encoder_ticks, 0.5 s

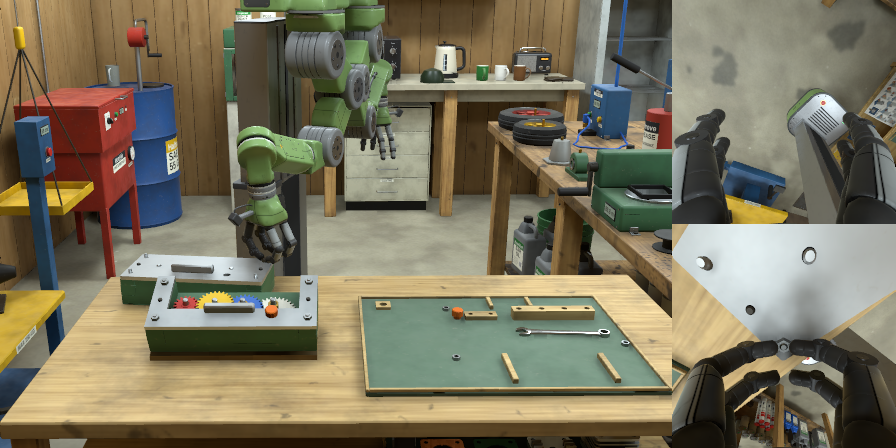R joints 98 -55 86 76 122 149 -130, 57 -451 929, 6 11 -99, -89 46 0, 10, tips 18 -13 131, 18 13 131, -18 12 131, -18 -13 131. L joints 92 -55 86 85 69 -158 107, 69 468 978, 0 0 -100, 66 -76 0, 126, tips 18 74 147, 18 -74 147, -18 -74 147, -18 74 147. Torso joints 762. Base. Camera 633 -1850 1498, -28 91 -31, 96 29 0
3159,1421,3026,2910,3433,3743,567,10,18,-13,131,18,13,131,-18,12,131,-18,-13,131,3096,1427,3025,3017,2828,250,3271,126,18,74,147,18,-74,147,-18,-74,147,-18,74,147,762,0,0,2048

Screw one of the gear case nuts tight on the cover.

3171,1481,2924,2994,3430,3788,863,0,18,-5,126,18,0,124,-18,0,124,-18,0,124,3096,1426,3025,3018,2828,250,3271,126,18,74,147,18,-74,147,-18,-74,147,-18,74,147,762,0,0,2048
